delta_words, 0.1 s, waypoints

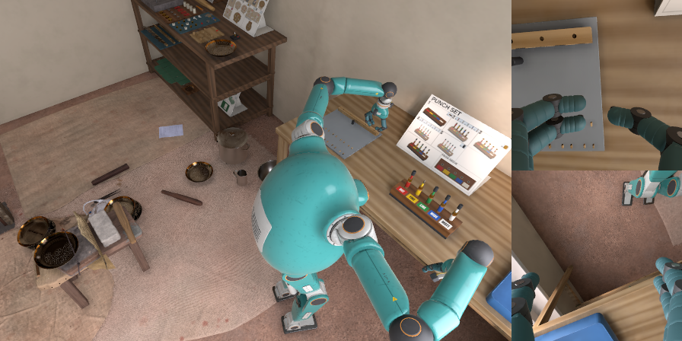R 581 1068 446, 0 100 0, -21 0 98, 126, tips 0 -75 146, 12 74 147, -12 74 147. L 598 1188 1340, -3 100 5, 51 6 -86, 21, tips 0 20 130, 12 -19 131, -12 -18 131. Base. Camera 1306, 0 75 66, 100 0 0

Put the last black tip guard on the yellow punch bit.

R right 0 tipaway 0 L left 23 down 6 away 48 ccw 6 close 1t500500500i500500500m500500500 B500500500
